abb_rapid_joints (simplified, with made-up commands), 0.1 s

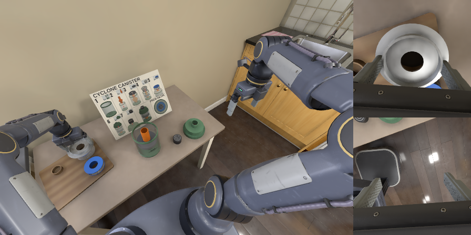R joints 29 -10 3 97 -17 84 -25, 293 -422 354, 0 0 -100, 0 -100 0, 110. L joints 6 52 -7 69 -17 57 -1, 588 298 81, 0 0 -100, 0 -100 0, 100. Torso joints 498. Base. Camera 44 -31 748, 59 -26 -76, -40 -92 0
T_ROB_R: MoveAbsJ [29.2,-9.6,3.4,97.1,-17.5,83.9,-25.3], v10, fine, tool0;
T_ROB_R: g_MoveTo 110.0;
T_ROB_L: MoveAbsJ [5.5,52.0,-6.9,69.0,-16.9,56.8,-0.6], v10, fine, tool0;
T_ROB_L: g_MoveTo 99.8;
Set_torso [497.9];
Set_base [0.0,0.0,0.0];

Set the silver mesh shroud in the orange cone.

T_ROB_L: MoveAbsJ [5.1,50.9,-6.9,69.1,-16.8,58.0,-0.6], v50, fine, tool0;
T_ROB_L: g_MoveTo 91.9;
